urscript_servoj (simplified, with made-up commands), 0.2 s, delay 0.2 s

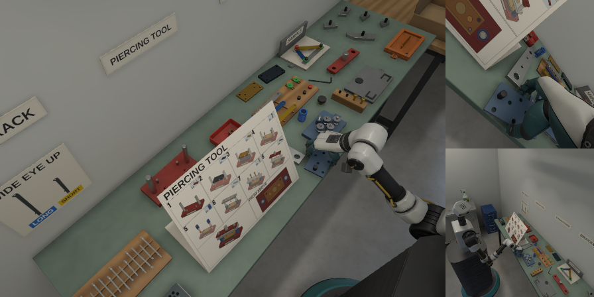R joints 13 9 117 2 -91 -3, 471 -289 18, -1 -14 -99, 100 3 -1, 62, tips 15 8 124, 24 85 125, 6 85 125, -10 41 58, -21 40 53. Torso joints 337. Base. Camera 384 379 917, 35 -46 -82, -81 -58 -2
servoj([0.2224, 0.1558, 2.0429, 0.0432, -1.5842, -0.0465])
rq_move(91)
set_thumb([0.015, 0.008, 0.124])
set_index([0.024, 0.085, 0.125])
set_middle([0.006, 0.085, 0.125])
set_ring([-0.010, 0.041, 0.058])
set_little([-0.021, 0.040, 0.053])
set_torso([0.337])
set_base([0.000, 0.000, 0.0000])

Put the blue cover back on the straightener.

servoj([0.2324, 0.1582, 2.0540, 0.0456, -1.6054, -0.0461])
rq_move(130)
set_thumb([0.017, 0.039, 0.119])
set_index([0.023, 0.068, 0.123])
set_middle([0.005, 0.070, 0.122])
set_ring([-0.010, 0.042, 0.056])
set_little([-0.021, 0.041, 0.051])
